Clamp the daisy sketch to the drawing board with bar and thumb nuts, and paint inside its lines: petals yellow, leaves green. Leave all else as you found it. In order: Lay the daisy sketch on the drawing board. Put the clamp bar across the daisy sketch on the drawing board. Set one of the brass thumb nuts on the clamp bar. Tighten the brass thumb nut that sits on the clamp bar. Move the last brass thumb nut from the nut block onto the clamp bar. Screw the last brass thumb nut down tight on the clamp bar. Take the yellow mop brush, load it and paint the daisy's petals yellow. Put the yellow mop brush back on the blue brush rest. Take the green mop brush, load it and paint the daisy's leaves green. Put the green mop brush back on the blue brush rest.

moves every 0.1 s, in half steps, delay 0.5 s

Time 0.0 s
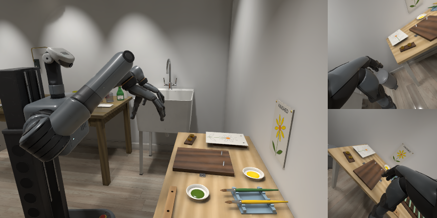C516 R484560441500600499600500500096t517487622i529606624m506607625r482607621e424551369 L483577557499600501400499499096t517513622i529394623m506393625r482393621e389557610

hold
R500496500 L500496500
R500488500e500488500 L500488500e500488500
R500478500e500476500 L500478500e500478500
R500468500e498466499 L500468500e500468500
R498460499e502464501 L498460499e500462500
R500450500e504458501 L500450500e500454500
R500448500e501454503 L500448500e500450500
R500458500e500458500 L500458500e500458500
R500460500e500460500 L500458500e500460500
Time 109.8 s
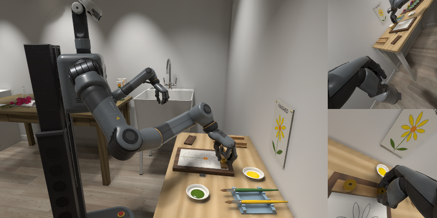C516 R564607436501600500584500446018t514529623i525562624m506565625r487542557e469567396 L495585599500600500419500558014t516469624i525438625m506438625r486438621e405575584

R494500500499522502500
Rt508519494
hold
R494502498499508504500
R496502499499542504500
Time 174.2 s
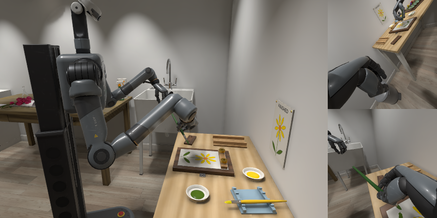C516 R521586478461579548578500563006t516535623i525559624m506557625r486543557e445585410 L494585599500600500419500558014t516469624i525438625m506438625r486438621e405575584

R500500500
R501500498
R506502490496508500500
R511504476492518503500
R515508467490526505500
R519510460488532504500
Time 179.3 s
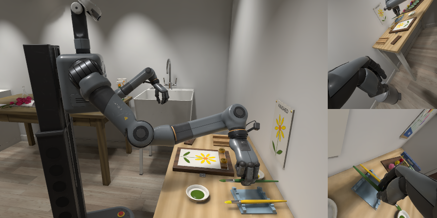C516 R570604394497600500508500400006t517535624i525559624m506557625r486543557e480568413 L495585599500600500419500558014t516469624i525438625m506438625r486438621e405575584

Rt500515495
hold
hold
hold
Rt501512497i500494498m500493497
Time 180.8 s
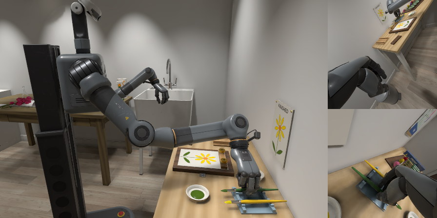C516 R571611394497600500509500400011t516533624i525561624m506560625r486543557e480568414 L494585599500600500419500558014t516469624i525438625m506438625r486438621e405575584

R500488500
R500474500r500500502e502494490
R500468500r500500501
R498466499t500498500i500503500m500503500
R493454497498496499500t500492500i501508500m500508500
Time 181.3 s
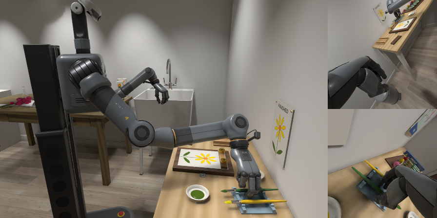C516 R571611394497600500509500400029t517524624i526569624m506569625r487540564e480568414 L494585599500600500419500558014t516469624i525438625m506438625r486438621e405575584

R485440494494492498500t500487500i501513500m500513500
R466438487489486496500t500487500i501512500m500513500
R450438481483480494500m500508500
R443442476481476493500
R447446477482478495500
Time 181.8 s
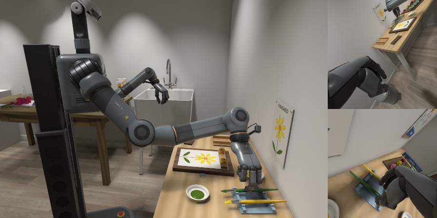C516 R571603394497600500509500400031t517523624i526571624m506571625r487540566e480567412 L494585599500600500419500558014t516469624i525438625m506438625r486438621e405575584

R457458484486482497500e455502455
R472470489491488496500
R487486495494494498500
R496496499
hold
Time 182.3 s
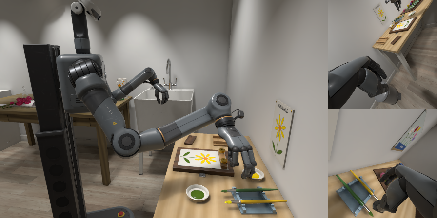C516 R559586389504599486526486404059t517509624i527584624m506585625r487540566e469571402 L494585599500600500419500558014t516469624i525438625m506438625r486438621e405575584

hold
hold
hold
hold
hold
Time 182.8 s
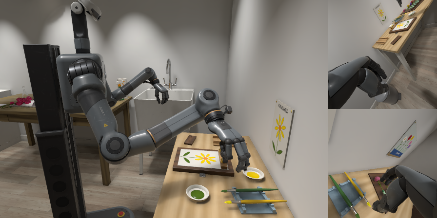C516 R554581387507598480533479408059t517509624i527584624m506585625r487540566e462572395 L494585599500600500419500558014t516469624i525438625m506438625r486438621e405575584

hold
hold
hold
hold
hold
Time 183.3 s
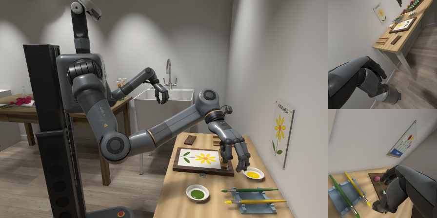C516 R554581387507598480532479408059t517509624i527584624m506585625r487540566e462572395 L494585599500600500419500558014t516469624i525438625m506438625r486438621e405575584

hold
hold
hold
hold
hold
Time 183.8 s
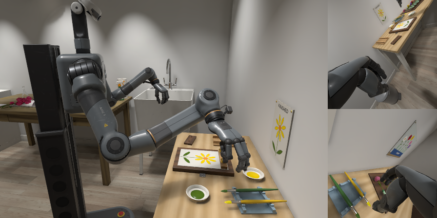C516 R554581387507598480532479408059t517509624i527584624m506585625r487540566e462572395 L494585599500600500419500558014t516469624i525438625m506438625r486438621e405575584

done
